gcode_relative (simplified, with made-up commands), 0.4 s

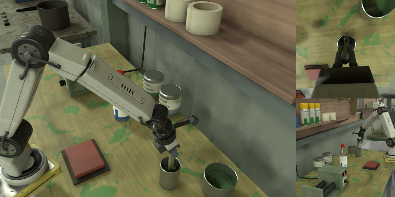R 437 -342 162, 32 -12 -94, -34 -94 0, 13. Camera -42 -631 799, 61 51 -61, 64 -77 1

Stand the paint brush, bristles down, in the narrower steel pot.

G91 G1 X-0.3 Y0.2 Z0.2 A0.0 B0.0 C0.0 S56.3
